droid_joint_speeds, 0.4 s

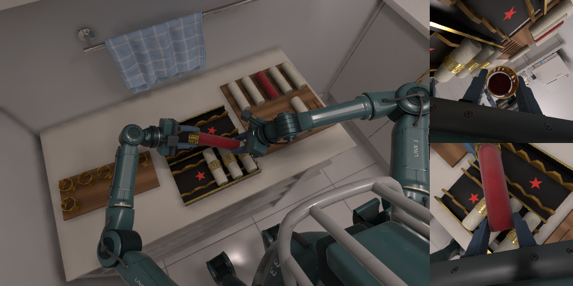R joints 104 43 -108 118 -102 46 30, 462 -58 140, 36 45 -82, 78 -62 0, 38. L joints 66 28 -60 63 122 -77 -125, 554 55 135, -15 -87 -48, 58 -47 67, 45. Torso joints 323. Base. Camera 168 171 893, 40 -20 -90, -44 -90 0

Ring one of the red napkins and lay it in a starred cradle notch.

[0.00, 0.00, 0.00, 0.00, 0.01, 0.00, 0.00, 0.75, -0.05, 0.04, -0.10, 0.41, -0.04, 0.29, 0.24, 0.69, -0.002, 0.000, 0.000, 0.000]
